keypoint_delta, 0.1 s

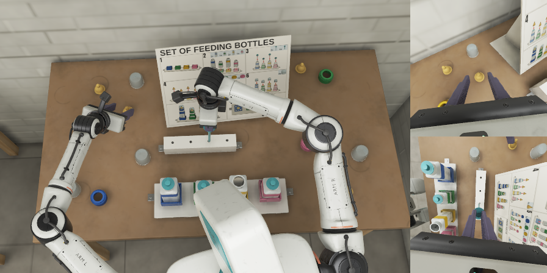R -5 1246 550, 0 100 0, 7 0 100, 15. L -299 1376 663, 20 79 58, 94 0 -33, 54. Base. Camera 1446, -1 93 38, 100 1 0

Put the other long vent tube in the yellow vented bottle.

R516459471500500507500500494 L500500500 B500500500
